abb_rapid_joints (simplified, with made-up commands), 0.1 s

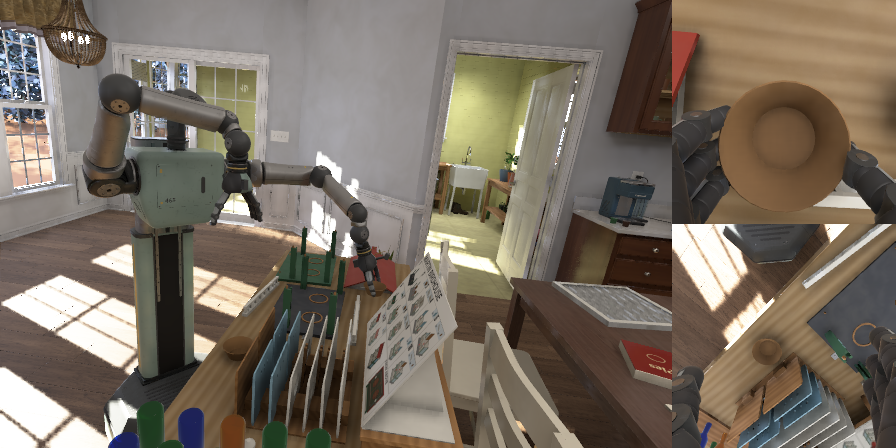R joints 139 5 -104 103 -68 45 101, 407 53 386, 0 0 -100, 0 100 0, 126, tips 0 -75 145, 23 74 147, 0 74 147, -23 74 147. L joints 97 68 -119 82 -56 -11 -126, 568 584 75, 26 22 -94, 65 -76 0, 75, tips 0 49 145, 23 -46 147, 0 -44 147, -23 -34 146. Torso joints 675. Base. Camera 1441 -510 709, -69 67 -27, 68 73 9
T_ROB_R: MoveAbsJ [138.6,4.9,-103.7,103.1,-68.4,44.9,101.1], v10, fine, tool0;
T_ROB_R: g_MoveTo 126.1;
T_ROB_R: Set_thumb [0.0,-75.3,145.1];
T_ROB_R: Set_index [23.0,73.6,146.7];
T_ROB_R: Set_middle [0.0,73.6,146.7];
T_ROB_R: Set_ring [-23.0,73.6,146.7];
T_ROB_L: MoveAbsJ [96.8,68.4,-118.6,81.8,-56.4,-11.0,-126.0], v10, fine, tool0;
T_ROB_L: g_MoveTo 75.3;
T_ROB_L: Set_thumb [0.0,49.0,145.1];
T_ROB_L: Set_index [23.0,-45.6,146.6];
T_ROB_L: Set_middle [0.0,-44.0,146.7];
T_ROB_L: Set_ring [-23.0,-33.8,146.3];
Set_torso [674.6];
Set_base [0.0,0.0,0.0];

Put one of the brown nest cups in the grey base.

T_ROB_R: MoveAbsJ [138.7,4.9,-103.7,103.0,-68.4,45.0,101.0], v10, fine, tool0;
T_ROB_L: MoveAbsJ [100.2,67.0,-117.6,89.0,-62.6,-13.6,-118.3], v300, fine, tool0;
T_ROB_L: g_MoveTo 60.5;
T_ROB_L: Set_thumb [0.0,36.2,145.1];
T_ROB_L: Set_index [23.0,-32.0,145.5];
T_ROB_L: Set_middle [0.0,-33.4,146.3];
T_ROB_L: Set_ring [-23.0,-32.7,146.2];
Set_torso [673.7];
Set_base [0.0,-0.2,0.0];
